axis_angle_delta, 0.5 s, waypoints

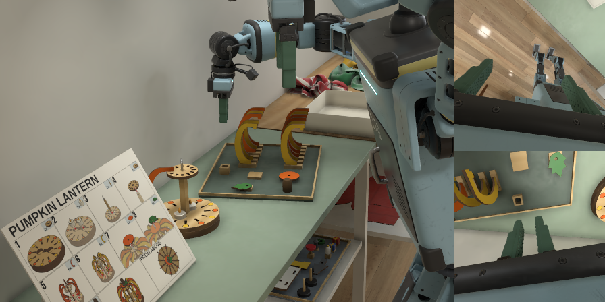R 440 -500 194, 5 1 -100, 11 99 1, 19. L 323 288 531, 0 0 -100, 0 -100 0, 110. Base. Camera 407 1362 812, 1 -93 -36, -100 0 -5

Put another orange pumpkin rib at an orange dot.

right position: -8.0 -16.2 -1.1; rotation: -0.10 0.61 -0.78 5.5
left position: 0.0 0.0 0.0
base: 0.0 0.0 0.0
